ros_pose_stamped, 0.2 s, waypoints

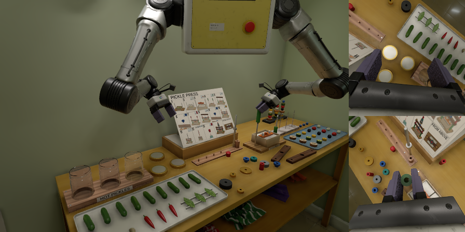R 297 -323 248, -1 71 -70, 100 2 0, 20. L 93 214 279, -35 -51 -79, -83 55 2, 94. Base. Camera -874 232 594, 95 -5 -31, -5 -100 0
right_pose: {position: {x: 0.2967, y: -0.3232, z: 0.2478}, orientation: {x: -0.647, y: -0.658, z: -0.270, w: 0.274}}
right_gripper: {position: 0.0199}
left_pose: {position: {x: 0.0927, y: 0.2139, z: 0.2795}, orientation: {x: 0.451, y: -0.831, z: 0.146, w: 0.291}}
left_gripper: {position: 0.0940}
base: {forward: 0.0000, left: 0.0000, turn_left: 0.000}

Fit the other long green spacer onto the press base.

right_pose: {position: {x: 0.2967, y: -0.3232, z: 0.2418}, orientation: {x: -0.647, y: -0.658, z: -0.270, w: 0.274}}
right_gripper: {position: 0.0004}
left_pose: {position: {x: 0.0926, y: 0.2139, z: 0.2795}, orientation: {x: 0.451, y: -0.831, z: 0.146, w: 0.291}}
base: {forward: -0.0001, left: 0.0001, turn_left: 0.000}
